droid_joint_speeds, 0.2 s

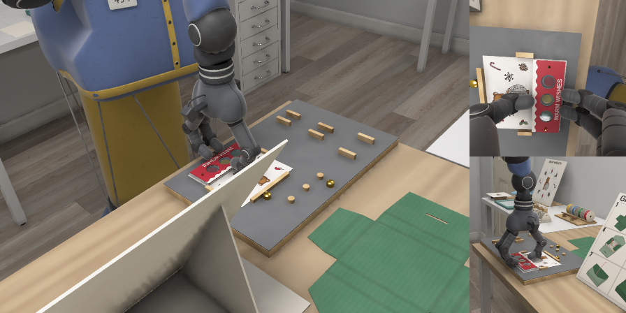R joints 126 21 -125 123 -56 18 -9, 615 -47 28, -1 -1 -100, -96 -27 1, 41, tips 0 -33 159, 15 30 160, -15 30 160. Torso joints 501. Base. Camera 1294 -374 579, -72 37 -59, 50 86 -7

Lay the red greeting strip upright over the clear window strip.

[0.00, 0.00, 0.00, 0.00, 0.00, 0.00, 0.00, 0.73, 0.000, -0.016, 0.004, 0.000, 0.024, 0.004, 0.000, 0.024, 0.004, 0.000, 0.000, 0.000, 0.00]
